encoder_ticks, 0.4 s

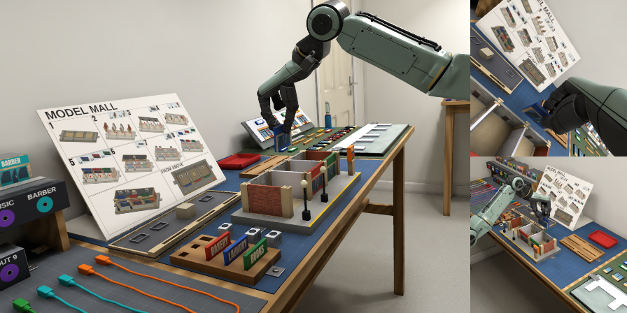R joints 12 12 111 -17 -83 -1, 616 -175 161, -3 -27 -96, 94 -33 7, 0, tips 19 46 149, 31 65 150, 8 66 150, -13 51 68. Torso joints 756. Base. Camera 523 670 281, 24 -95 -21, -97 -23 -10
2185,2183,3306,1853,1109,2035,0,19,46,149,31,65,150,8,66,150,-13,51,68,756,0,0,2048

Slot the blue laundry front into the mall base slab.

2030,2131,3370,1760,1054,2152,0,21,59,145,29,58,148,7,61,148,-13,50,68,756,0,0,2048
